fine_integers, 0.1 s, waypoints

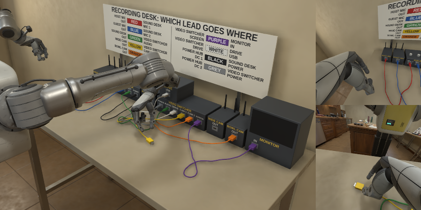R 574 -198 918, -11 -41 -91, -96 27 0, 15, tips 15 28 134, 16 72 135, 7 47 80, -11 44 71. L 496 438 1092, 27 -32 -91, -77 -64 0, 7, tips 17 -34 122, 18 -68 123, 7 -47 80, -11 -43 71. Base. Camera -236 -1012 1609, 65 61 -45, 68 -73 0
57358,-19799,91840,16778,-22019,3741,1475,1496,2841,13373,1617,7201,13501,692,4672,8031,-1068,4357,7136,49577,43796,109209,26287,-12253,5836,696,1698,-3418,12212,1838,-6781,12324,680,-4687,7987,-1062,-4348,7089,0,0,0

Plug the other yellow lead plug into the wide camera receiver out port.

57278,-20047,90739,16921,-21956,3814,1474,1494,2847,13386,1764,7158,13450,681,4688,7999,-1069,4357,7145,49573,43839,109156,26290,-12251,5830,674,1655,-3416,12211,1835,-6752,12312,671,-4692,7914,-1063,-4354,7031,10,98,0
